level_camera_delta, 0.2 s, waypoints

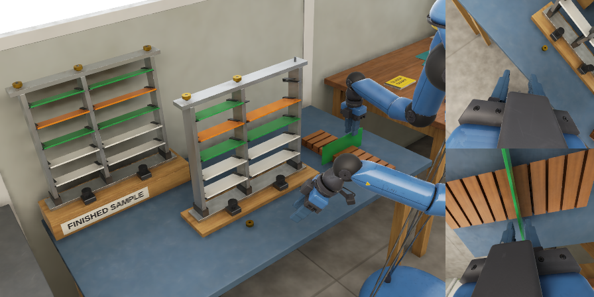R 466 968 1650, 0 100 0, -58 0 82, 24. L 154 870 1038, -55 81 22, 28 -7 96, 42. Base. Camera 1074, -4 52 85, 100 7 0

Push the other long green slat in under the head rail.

R500512500500500499500 L500500500 B500500500
